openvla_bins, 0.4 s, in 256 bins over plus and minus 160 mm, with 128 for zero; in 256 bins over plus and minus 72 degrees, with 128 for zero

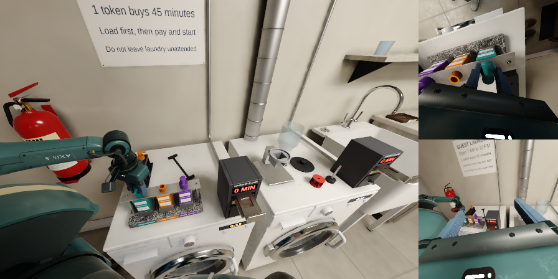R 312 40 39, -48 -44 76, 87 -33 36, 110. L -254 183 502, -1 82 57, -96 -16 22, 32. Base. Head 25 34. Camera 591, 0 -83 -56

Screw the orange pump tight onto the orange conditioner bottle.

128 128 128 128 128 128 255 128 128 128 128 128 128 102 128 128 128 128 128
